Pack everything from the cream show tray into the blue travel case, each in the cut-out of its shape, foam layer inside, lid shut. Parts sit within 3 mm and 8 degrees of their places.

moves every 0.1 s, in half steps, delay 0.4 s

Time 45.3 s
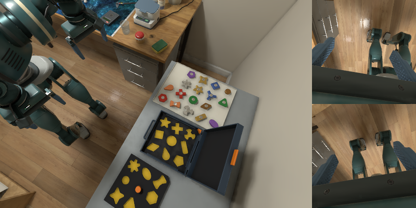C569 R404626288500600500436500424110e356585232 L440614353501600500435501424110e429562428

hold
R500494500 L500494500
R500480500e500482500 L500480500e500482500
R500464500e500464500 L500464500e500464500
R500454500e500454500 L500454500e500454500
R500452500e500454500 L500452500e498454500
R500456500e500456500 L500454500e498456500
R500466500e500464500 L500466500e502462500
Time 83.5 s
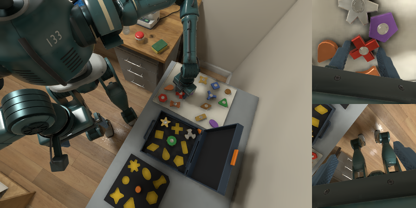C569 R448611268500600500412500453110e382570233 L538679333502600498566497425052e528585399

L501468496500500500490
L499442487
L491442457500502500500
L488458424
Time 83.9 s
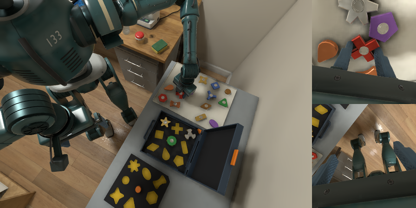C569 R448611268500600500412500453110e382570233 L538679333502600499566498425043e529586398

L485480404500502500500
L484494398500504500500
L482498398e534514403
L482498398500502500500
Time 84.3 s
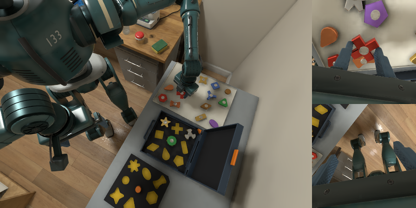C569 R448611268500600500412500453110e382570233 L537669327502600498565497424043e528585399

L486500398498504500500
L485506404
L488516428
L492524455500502500500
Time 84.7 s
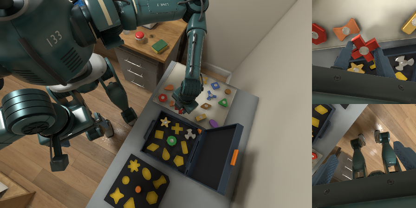C569 R448611268500600500412500453110e382570233 L533667304501600498564498423043e536589380

L497518479
hold
hold
hold
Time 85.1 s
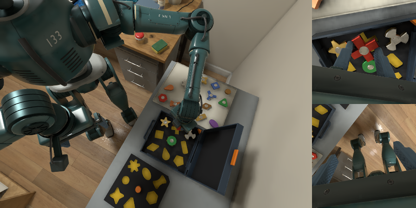C569 R448611268500600500412500453110e382570233 L530669286501600498562498422042e539592360

hold
L500516500
L500530500
L500530500
L500522500
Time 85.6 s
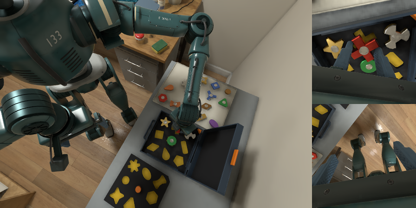C569 R448611268500600500412500453110e382570233 L530671284501600498562498422042e538594357

L500516500
L500512500
hold
L500502500
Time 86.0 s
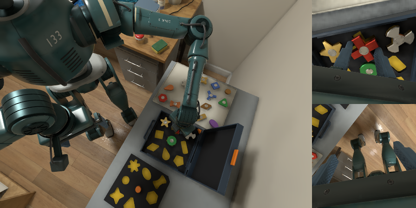C569 R448611268500600500412500453110e382570233 L530676284501600498562498422042e538595356

hold
hold
L500502500500500500510
L500502500500500500504
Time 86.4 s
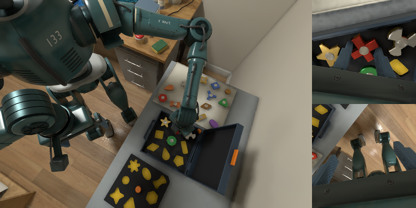C569 R448611268500600500412500453110e382570233 L530678284501600498562498421042e538596355

L502486502500502500500
L505460503500504500500
L524448512500508500500
L554458524500516500500e503474531
L576476536500520500500
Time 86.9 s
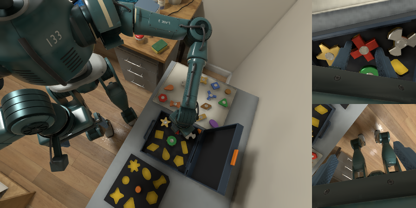C569 R448611268500600500412500453110e382570233 L529678284501600498562498421046e538596355

L585490540500520500500
L587498540500520500500
L586502538500520500500
L571508532500518500500
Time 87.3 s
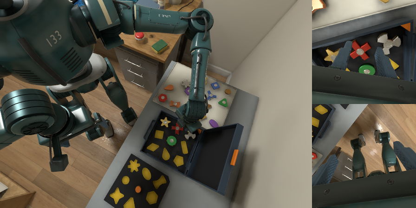C569 R448611268500600500412500453110e382570233 L538669288501600498554497416046e538592360

L548520523500512500500
L526520512500508498500
L509510504
hold
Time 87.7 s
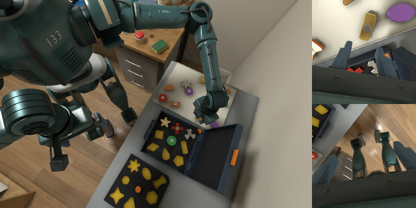C569 R448611268500600500412500453110e382570233 L557668297501600498541498409046e538591368

L500500500
hold
L500510500500500500487
L500528498
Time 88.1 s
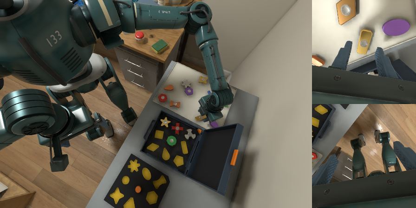C569 R448611268500600500412500453110e382570233 L562671299502600498537498407046e538592368

L500538498
L498532500
L498520500
L500508500
hold
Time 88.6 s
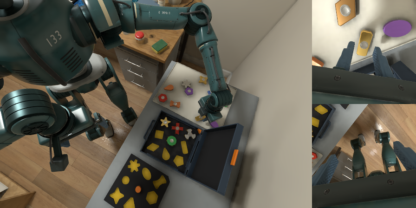C569 R448611268500600500412500453110e382570233 L562674299502600498537498407034e538593367

hold
L500500500500498500467
hold
hold
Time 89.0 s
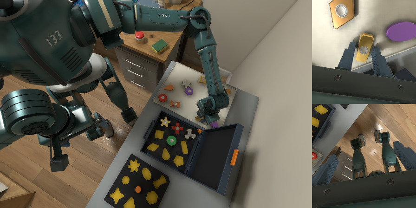C569 R448611268500600500412500453110e382570233 L561679299502600498537498407033e538595366

hold
L500496500500502500500
L500476500500506500500
L500456498500512500500
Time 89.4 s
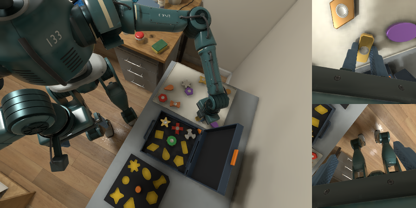C569 R448611268500600500412500453110e382570233 L561679299502600498537498407024e538595366

L497454497500522500500
L491462494500532500500e501484506
L486470489500536500500e502484498
L481476485500536500500
